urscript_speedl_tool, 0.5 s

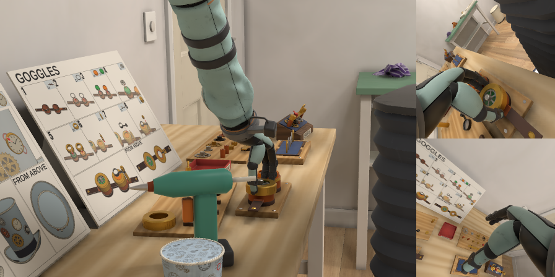R 128 -32 1240, 0 100 0, -81 0 58, 81, tips 13 -10 103, 18 89 104, 3 90 105. L 85 325 1060, 0 100 0, -50 0 -87, 48, tips 15 -9 105, 20 -71 105, 4 -69 105. Camera 374, -1 22 98, 100 3 0

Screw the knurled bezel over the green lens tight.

speedl(in_tool([0.002, 0.000, 0.000, 0.00, 0.00, 0.00]), a=5) # right
rq_move(0) # right
set_thumb([0.000, 0.000, 0.000]) # right
set_index([0.000, 0.000, 0.000]) # right
set_middle([0.000, 0.000, 0.000]) # right
speedl(in_tool([0.000, 0.001, 0.000, 0.01, 0.00, 0.77]), a=5) # left
rq_move(150) # left
set_thumb([-0.005, 0.000, -0.001]) # left
set_index([0.000, 0.000, 0.000]) # left
set_middle([0.000, 0.000, 0.000]) # left
